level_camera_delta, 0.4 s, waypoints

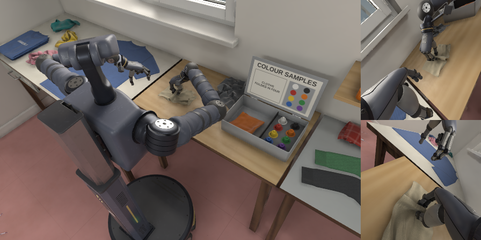R -130 989 1088, -2 100 -1, -82 -1 58, 0, tips 16 41 123, 23 57 124, 6 57 124, -10 41 61, -22 40 55. L -328 893 1113, 0 100 0, -92 0 -40, 80, tips 15 1 124, 24 -94 126, 7 -94 126, -10 -40 66, -22 -39 60. Base. Camera 1006, -8 75 66, 99 11 0

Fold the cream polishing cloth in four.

R500496500500500500499t502515494i499492497m500493497r500501496l500501498 L500500500500500500501t500500500i500500500m500500500r500500500l500500500 B500500500
